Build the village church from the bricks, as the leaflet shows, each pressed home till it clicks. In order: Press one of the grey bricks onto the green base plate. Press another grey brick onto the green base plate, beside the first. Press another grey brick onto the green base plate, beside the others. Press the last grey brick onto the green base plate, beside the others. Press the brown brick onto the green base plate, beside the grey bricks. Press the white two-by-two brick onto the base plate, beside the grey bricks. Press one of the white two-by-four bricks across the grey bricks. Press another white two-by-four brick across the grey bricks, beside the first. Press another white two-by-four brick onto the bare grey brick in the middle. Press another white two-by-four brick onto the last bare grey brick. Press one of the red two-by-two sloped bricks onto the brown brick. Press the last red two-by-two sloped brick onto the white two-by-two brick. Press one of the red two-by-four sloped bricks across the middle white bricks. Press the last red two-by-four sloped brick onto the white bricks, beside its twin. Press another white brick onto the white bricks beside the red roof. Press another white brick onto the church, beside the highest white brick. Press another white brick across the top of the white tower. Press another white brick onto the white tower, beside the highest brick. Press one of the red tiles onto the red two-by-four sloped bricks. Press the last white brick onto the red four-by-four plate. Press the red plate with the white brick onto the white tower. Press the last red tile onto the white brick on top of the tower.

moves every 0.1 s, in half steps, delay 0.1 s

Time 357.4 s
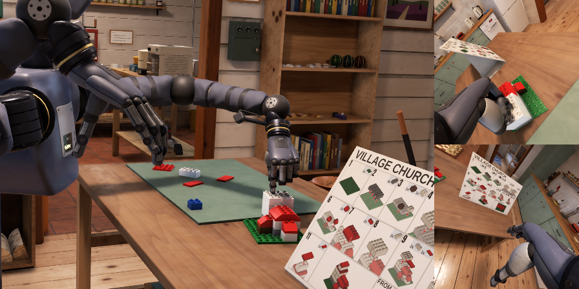C511 R465546464500600500600500497096t515488623i521606624m504606625r487607622l472604602e382550454 L541599617500600500488500599000t522456580i518454624m506457575r490460566l478461560e478546687

L499532502e501506498
L499538504i499496501
L500538507
L498536509i499495502
L500518507
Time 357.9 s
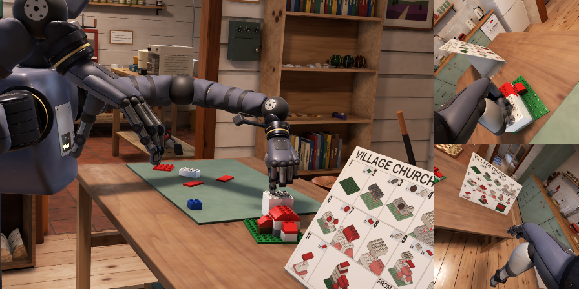C511 R464546463500600500600500497096t515488623i521606624m504606625r487607622l472604602e382550454 L541599616501600499488501599000t521457581i518457623m506457575r490460566l478461560e478546687

L500500507i499494502
L499494504i499493502
L500488503i499493502
L499488502
Li499497501
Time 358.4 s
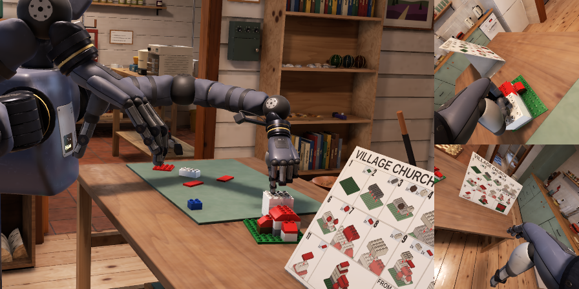C511 R465546464500600500600500497096t515488623i521606624m504606625r487607622l472604602e382550454 L541598617500600500488500599000t521456580i517453624m506457575r490460566l478461560e478545687

Li500501500
L500500500
L500496500
L499478504500498500500
L496460515500496500500
